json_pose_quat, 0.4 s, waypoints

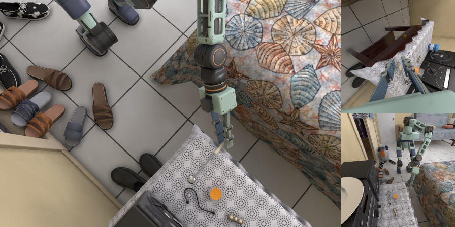R 776 -148 12, 68 -40 -62, 68 0 74, 25. Camera 692 -312 865, -11 13 -99, 74 67 0
{"arm": {"position": [0.776, -0.148, 0.012], "rotation": [0.410, 0.692, 0.576, 0.148], "gripper": 0.025}}

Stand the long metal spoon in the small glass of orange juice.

{"arm": {"position": [0.780, -0.150, 0.010], "rotation": [0.410, 0.691, 0.577, 0.151]}}
